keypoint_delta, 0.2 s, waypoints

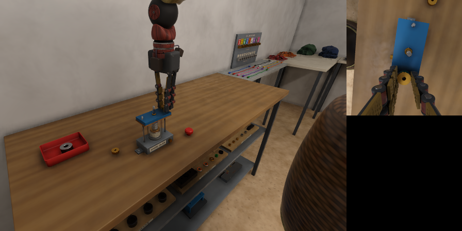R -28 259 549, 0 100 1, -82 0 57, 24. Camera 409, 1 49 87, 100 -1 0

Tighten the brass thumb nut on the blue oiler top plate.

R501500499488499509511500493
